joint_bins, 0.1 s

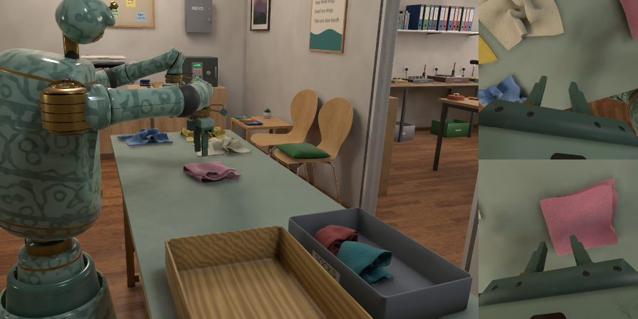R joints 101 -18 -92 55 122 -103 93, 501 155 81, 3 3 -100, 22 -98 -2, 46. L joints 90 73 -61 107 144 -138 51, 456 403 170, 0 0 -100, -58 -82 0, 44. Torso joints 245. Base. Camera 148 -1268 469, 32 91 -28, 95 -32 2

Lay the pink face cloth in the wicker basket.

126 127 125 130 118 135 129 96 128 128 128 128 128 128 128 103 128 128 128 128
